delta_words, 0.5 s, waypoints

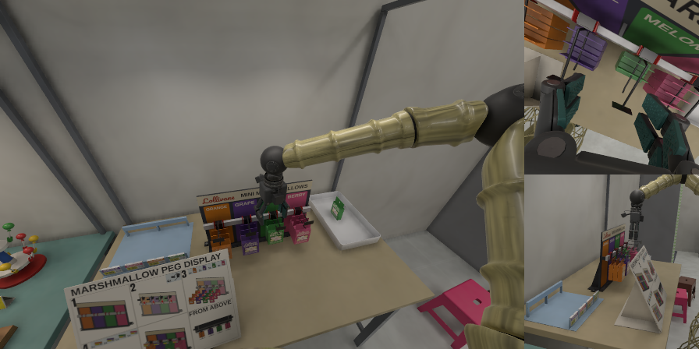R 35 482 461, -1 100 0, 92 1 38, 80. Base. Camera 760, 0 55 84, 100 0 0

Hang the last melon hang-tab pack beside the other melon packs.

R right 179 down 10 away 65 ccw 32 tipright 1 close 1 B500500500
